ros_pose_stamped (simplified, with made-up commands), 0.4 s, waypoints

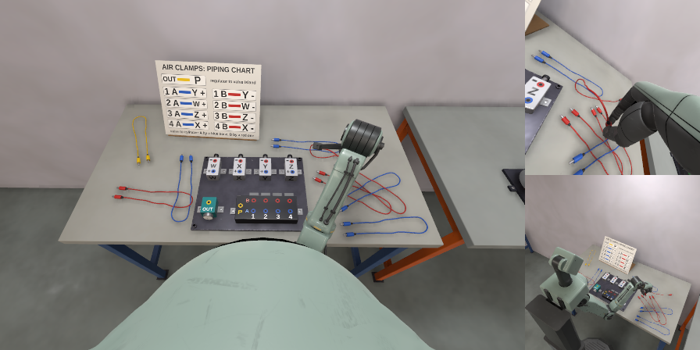R 567 -275 165, -6 -14 -99, 94 -34 -1, 0, tips 21 43 149, 21 70 151, 8 54 75, -13 52 67. Base. Head 0 56. Camera 101 0 782, 56 0 -83, 0 -100 0
pose: {position: {x: 0.5668, y: -0.2750, z: 0.1646}, orientation: {x: 0.817, y: 0.572, z: -0.067, w: 0.041}}
gripper: {position: 0.0000}
thumb: {thumb_x: 0.0213, thumb_y: 0.0429, thumb_z: 0.1487}
index: {index_x: 0.0214, index_y: 0.0696, index_z: 0.1507}
middle: {middle_x: 0.0084, middle_y: 0.0542, middle_z: 0.0754}
ring: {ring_x: -0.0134, ring_y: 0.0517, ring_z: 0.0668}
base: {forward: 0.0000, left: 0.0000, turn_left: 0.000}
head: {pan: 0.001, tilt: 0.977}

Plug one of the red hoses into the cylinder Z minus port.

pose: {position: {x: 0.5377, y: -0.2322, z: 0.1599}, orientation: {x: 0.804, y: 0.594, z: 0.014, w: -0.025}}
thumb: {thumb_x: 0.0233, thumb_y: 0.0711, thumb_z: 0.1377}
index: {index_x: 0.0265, index_y: 0.0415, index_z: 0.1387}
middle: {middle_x: 0.0083, middle_y: 0.0534, middle_z: 0.0758}
ring: {ring_x: -0.0134, ring_y: 0.0518, ring_z: 0.0667}
